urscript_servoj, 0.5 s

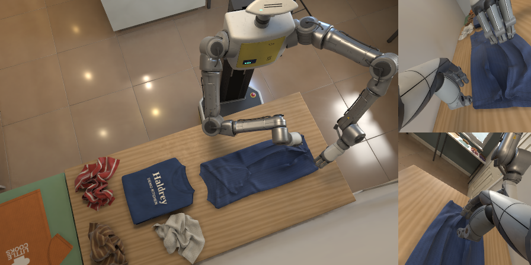R joints 50 18 -49 106 63 -78 -12, 540 103 944, 0 0 -100, 0 100 0, 34, tips 15 26 134, 25 76 136, 6 76 136, -11 76 131. L joints 100 57 -144 101 66 18 24, 663 249 921, 9 -7 -99, -47 88 -11, 34, tips 15 -26 134, 25 -76 135, 7 -76 135, -11 -76 131. Torso joints 772. Base. Camera 910 -471 2459, -32 7 -94, 20 98 0
servoj([0.8693, 0.3130, -0.8538, 1.8478, 1.1006, -1.3661, -0.2121]) # right
rq_move(172) # right
set_thumb([0.015, 0.026, 0.134]) # right
set_index([0.025, 0.076, 0.136]) # right
set_middle([0.006, 0.076, 0.136]) # right
set_ring([-0.011, 0.076, 0.131]) # right
servoj([1.7409, 0.9999, -2.5096, 1.7585, 1.1558, 0.3068, 0.4247]) # left
rq_move(172) # left
set_thumb([0.015, -0.026, 0.134]) # left
set_index([0.025, -0.076, 0.135]) # left
set_middle([0.007, -0.076, 0.135]) # left
set_ring([-0.011, -0.076, 0.131]) # left
set_torso([0.772])
set_base([0.000, 0.000, 0.0000])

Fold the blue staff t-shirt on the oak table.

servoj([0.9434, 0.1849, -0.9643, 1.7301, 1.0641, -1.2834, -0.1760]) # right
set_index([0.024, 0.076, 0.136]) # right
servoj([1.6810, 0.9522, -2.5585, 1.3451, 0.3729, 0.7060, 1.0281]) # left
set_thumb([0.014, -0.026, 0.134]) # left
set_index([0.025, -0.075, 0.135]) # left
set_base([0.000, 0.000, -0.0005])
